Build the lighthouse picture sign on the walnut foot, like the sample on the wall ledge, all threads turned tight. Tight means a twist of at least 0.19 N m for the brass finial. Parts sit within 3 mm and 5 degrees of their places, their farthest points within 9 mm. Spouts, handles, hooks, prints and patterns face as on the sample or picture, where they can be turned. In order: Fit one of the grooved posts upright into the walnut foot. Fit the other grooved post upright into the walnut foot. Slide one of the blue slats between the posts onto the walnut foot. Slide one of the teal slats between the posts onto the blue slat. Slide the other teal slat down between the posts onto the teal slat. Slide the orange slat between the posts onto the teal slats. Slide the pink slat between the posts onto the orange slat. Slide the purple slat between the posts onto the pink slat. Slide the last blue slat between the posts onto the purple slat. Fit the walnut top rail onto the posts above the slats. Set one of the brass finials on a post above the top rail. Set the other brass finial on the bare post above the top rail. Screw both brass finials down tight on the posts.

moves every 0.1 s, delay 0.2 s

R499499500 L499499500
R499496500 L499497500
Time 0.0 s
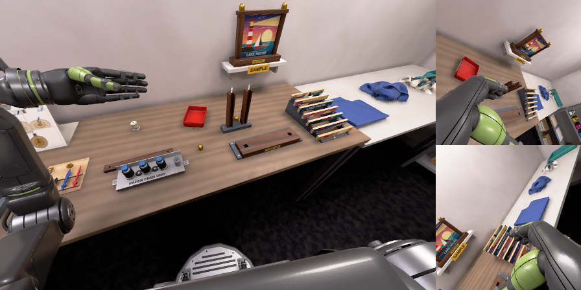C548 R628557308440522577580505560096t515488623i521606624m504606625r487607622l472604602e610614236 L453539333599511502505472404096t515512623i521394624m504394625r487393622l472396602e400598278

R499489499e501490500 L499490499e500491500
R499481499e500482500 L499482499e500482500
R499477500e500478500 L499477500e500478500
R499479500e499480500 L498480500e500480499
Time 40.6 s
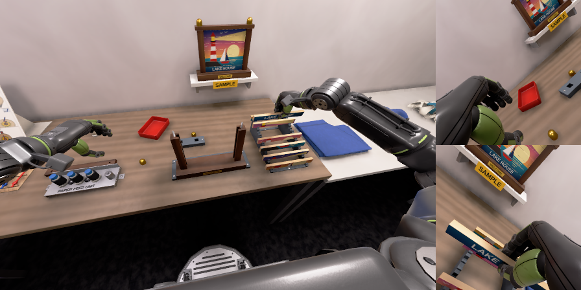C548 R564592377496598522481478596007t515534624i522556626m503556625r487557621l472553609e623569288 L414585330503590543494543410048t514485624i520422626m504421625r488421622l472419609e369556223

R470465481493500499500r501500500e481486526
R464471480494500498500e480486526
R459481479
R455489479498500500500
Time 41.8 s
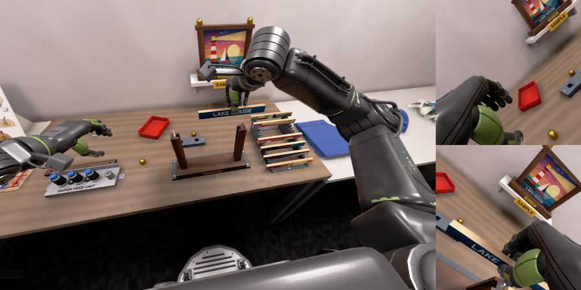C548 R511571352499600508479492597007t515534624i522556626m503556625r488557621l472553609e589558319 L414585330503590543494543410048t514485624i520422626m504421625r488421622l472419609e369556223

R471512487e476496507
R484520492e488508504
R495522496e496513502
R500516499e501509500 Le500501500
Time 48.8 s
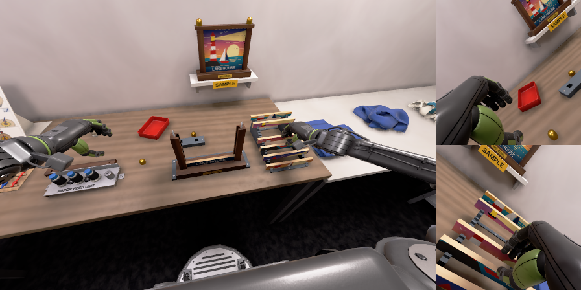C548 R578619365493594533483466593021t515529625i522565626m504565626r487565621l473567609e632561269 L413585330503590543494543410048t514485624i520422626m504421625r488421622l472419609e369556223

hold
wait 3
R498498500
hold
hold
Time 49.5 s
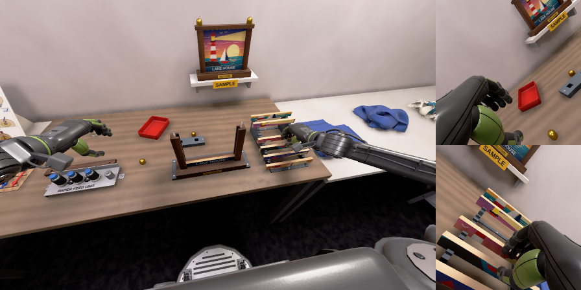C548 R578620365493594533483466593021t515529625i522565626m504565626r487565621l473567609e632562270 L413585330503590543494543410048t514485624i520422626m504421625r488421622l472419609e369556223

hold
R500507499
R500515499t500506500i499493500m500494500r500496500l500495500
R500517499
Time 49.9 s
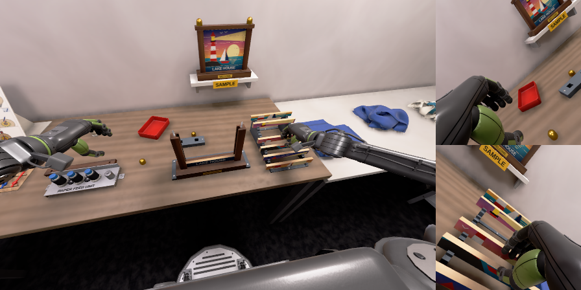C548 R577620365493594533483466593021t515529625i522565626m504565626r487565621l473567609e632562270 L413585330503590543494543410048t514485624i520422626m504421625r488421622l472419609e369556223

R500514499t500506500i500493500m500494500r500496500l500495500
R500508499t500506499i500492499m500494499r500496500l500495500
Rt500505498i500496498m500499499r500491500l500492500
Rt501510497i499494498m500498499
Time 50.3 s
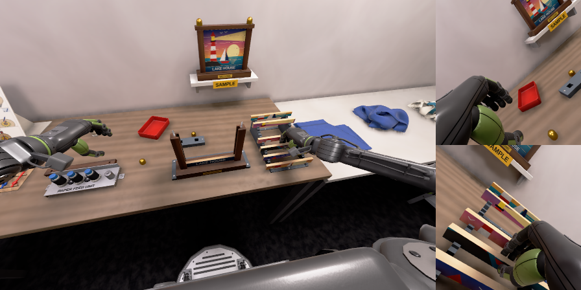C548 R577627365493594533483466592011t515533625i521559626m504560626r487561621l473562609e631564271 L413585330503590543494543410048t514485624i520422626m504421625r488421622l472419609e369556223

Rt502516494i499493497m500498498r501499500
Rt502517494r501497499
R500498499i500493497m500497499
R500493499i500492497l500499500
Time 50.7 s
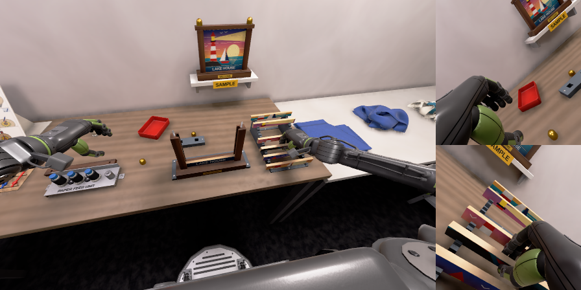C548 R577628365493594533483466592008t515534625i521557626m504558625r487557623l472555609e631564271 L413585330503590543494543410048t514485624i520422626m504421625r488421622l472419609e369556223

R500487500500500500500
R500481500
R500477499
R500478499
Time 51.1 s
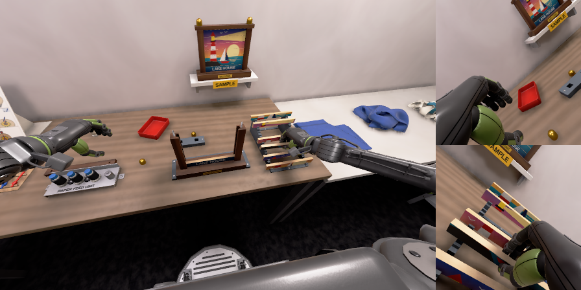C548 R577625365493594533483466593007t515535624i521557626m504558625r487557623l472554609e632563271 L413585330503590543494543410048t514485624i520422626m504421625r488421622l472419609e369556223

R500484499
R500491499
hold
Rt500515495i499491497r500496498
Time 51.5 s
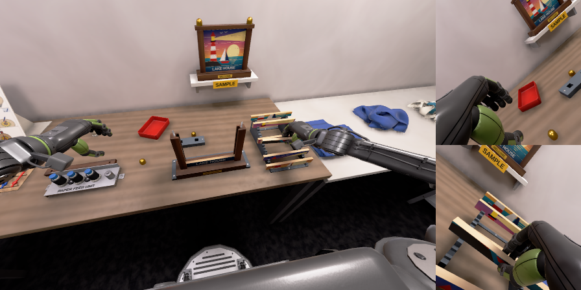C548 R577617365493594533483466593007t516535624i521558626m504557625r487556622l472554609e632561269 L413585330503590543494543410048t514485624i520422626m504421625r488421622l472419609e369556223

hold
R500498499
R496490498499499500500
R491479497498499499500
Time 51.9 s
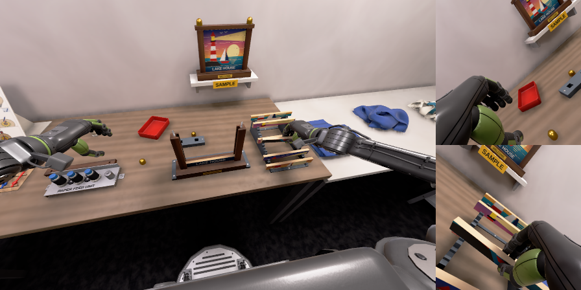C548 R577616365493594533483466593007t516535624i521558626m504557625r487555622l472554609e632561269 L413585330503590543494543410048t514485624i520422626m504421625r488421622l472419609e369556223

R485468496496498499500
R481460495494498499500
R478455494494498498500e496495516
R477453493494497498500
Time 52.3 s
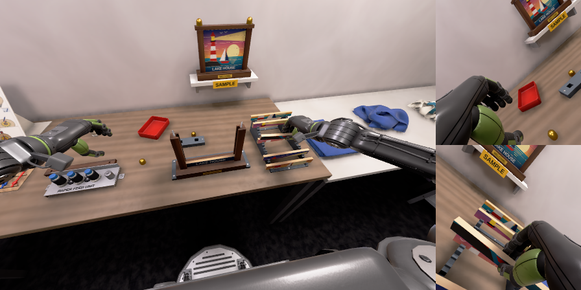C548 R573609364493595530481470593007t516535624i521558626m504557625r487555621l472554609e632560270 L413585330503590543494543410048t514485624i520422626m504421625r488421622l472419609e369556223

R477452493493497498500
R476455493493497498500
R471458493494497499500t499515495m500499499r501498499
R466463491495498499500
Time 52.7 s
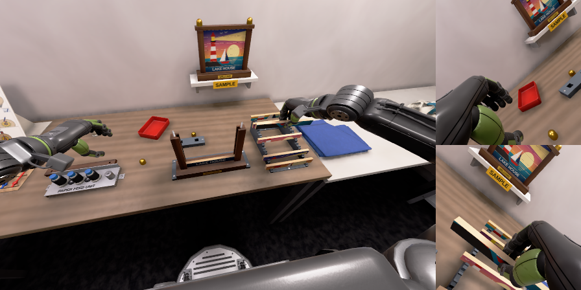C548 R564589361495598520476480595007t516535624i521558626m504557625r487555621l472554609e629559278 L413585330503590543494543410048t514485624i520422626m504421625r488421622l472419609e369556223

R459473490497499499500
R454483489498500499500e473490536
R451491488499500500500
R450496487
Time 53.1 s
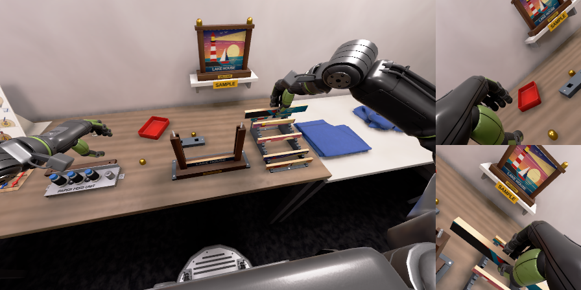C548 R549574357497599513473487595007t516535624i521558626m504557625r488555621l472554609e621556293 L413585330503590543494543410048t514485624i520422626m504421625r488421622l472419609e369556223

R450499487
R450499488
R450499488
R450499488e456489525
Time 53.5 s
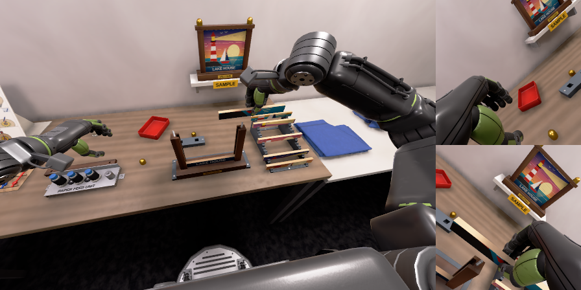C548 R527571352497599512473488595007t516535624i521558626m504557625r488555621l472554609e607553308 L414585330503590543494543410048t514485624i520422626m504421625r488421622l472419609e369556223

R452500488e456489521
R457502488
R468512491t498514495m500499500
R482521495
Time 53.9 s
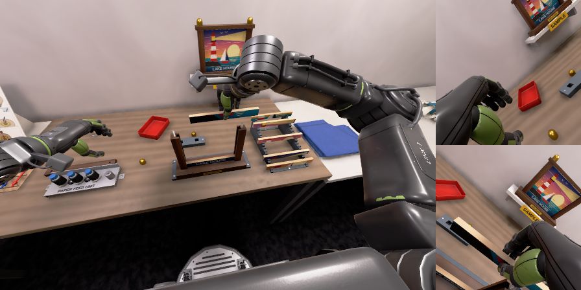C548 R505572347497599512473488596007t516535624i521558626m504557625r488555621l472554609e587549320 L414585330503590543494543410048t514485624i520422626m504421625r488421622l472419609e369556223

R493522497
R499517498
R502509499
hold
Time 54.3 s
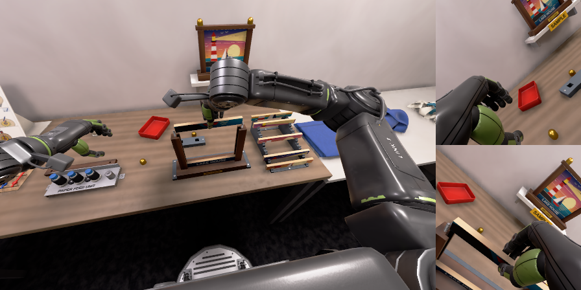C548 R495579344497599512473488596008t515535624i521558626m504558625r488556622l472554609e579552323 L414585330503590543494543410048t514485624i520422626m504421625r488421622l472419609e370556223

hold
hold
hold
hold
